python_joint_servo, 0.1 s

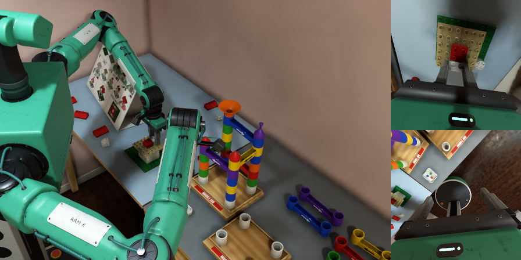R joints 96 39 -82 117 99 -98 79, 484 -130 368, 0 0 -100, 0 -100 0, 110. L joints 81 74 -114 126 67 -66 -89, 392 359 92, 0 0 -100, -56 83 0, 30. Torso joints 668. Base. Camera 436 -921 1234, 7 75 -65, 100 -8 2
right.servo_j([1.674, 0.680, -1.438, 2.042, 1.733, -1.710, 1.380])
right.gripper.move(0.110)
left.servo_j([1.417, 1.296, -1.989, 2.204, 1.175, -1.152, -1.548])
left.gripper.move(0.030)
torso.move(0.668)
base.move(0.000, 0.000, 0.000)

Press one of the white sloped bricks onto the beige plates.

right.servo_j([1.674, 0.679, -1.438, 2.041, 1.733, -1.710, 1.379])
left.servo_j([1.412, 1.292, -1.989, 2.199, 1.173, -1.149, -1.546])
left.gripper.move(0.019)
